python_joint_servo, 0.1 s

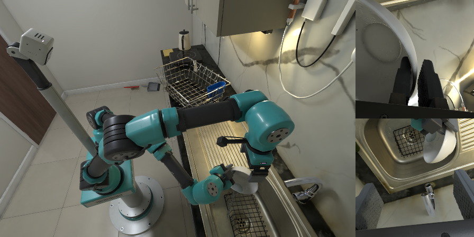R joints 4 27 59 -20 92 12, 626 -484 1242, 0 0 -100, 31 95 0, 94. L joints -55 83 52 -85 82 87, 646 -382 1011, 83 45 -34, -26 84 48, 13. Camera 365 -696 1737, 13 70 -70, 96 -27 -8
right.servo_j([0.078, 0.470, 1.027, -0.345, 1.614, 0.217])
right.gripper.move(0.094)
left.servo_j([-0.957, 1.450, 0.914, -1.483, 1.429, 1.512])
left.gripper.move(0.013)

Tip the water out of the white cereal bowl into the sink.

left.servo_j([-0.969, 1.493, 0.889, -1.595, 1.510, 1.508])
left.gripper.move(0.000)
